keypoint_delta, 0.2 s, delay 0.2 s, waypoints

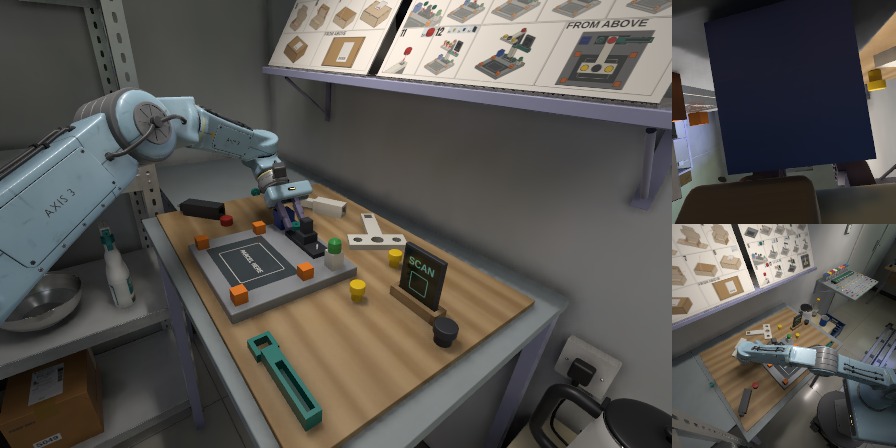R -85 326 650, 43 67 -60, 81 0 58, 25. Camera 392, 2 44 90, 100 -5 0

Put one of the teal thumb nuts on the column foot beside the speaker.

R499500498496500497505500505
